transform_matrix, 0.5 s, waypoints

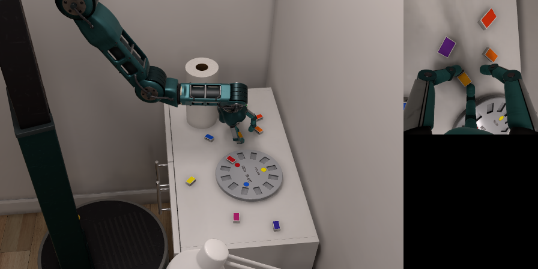R 538 -122 21, 38 -3 -93, 39 -90 19, 42, tips 0 -29 152, 25 15 152, -25 15 152. Base. Camera -79 -1288 1255, 27 67 -69, 93 -37 0
matrix: 0.838 0.395 0.376 0.538 0.437 -0.899 -0.031 -0.122 0.326 0.190 -0.926 0.021; gripper: 0.042; thumb: 0.000 -0.029 0.152; index: 0.025 0.015 0.152; middle: -0.025 0.015 0.152
base: 0.000 0.000 0.000

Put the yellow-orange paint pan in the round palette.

matrix: 0.838 0.395 0.377 0.537 0.437 -0.899 -0.031 -0.122 0.326 0.191 -0.926 0.021; gripper: 0.033; thumb: 0.000 -0.024 0.152; index: 0.021 0.013 0.152; middle: -0.022 0.013 0.152
